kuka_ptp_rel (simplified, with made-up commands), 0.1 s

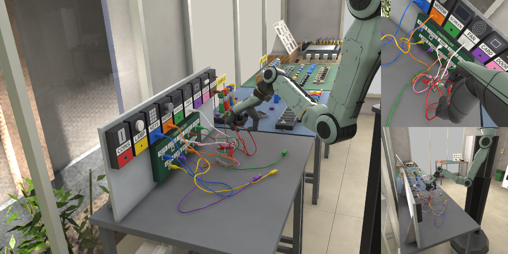R joints 85 10 104 27 -88 -43, 232 -488 971, 0 0 -100, 81 -59 0, 14, tips 22 33 128, 23 80 130, 8 52 90, -13 48 79. Torso joints 778. Base. Camera 825 767 1550, -26 -89 -36, -95 31 -8

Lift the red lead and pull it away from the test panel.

PTP_REL {A1 1.30, A2 -0.24, A3 0.03, A4 -0.36, A5 0.51, A6 0.57}
GRIP(26.5)
SET_thumb({thumb_x 0.0, thumb_y -3.8, thumb_z 0.5})
SET_index({index_x -0.6, index_y 5.0, index_z 0.0})
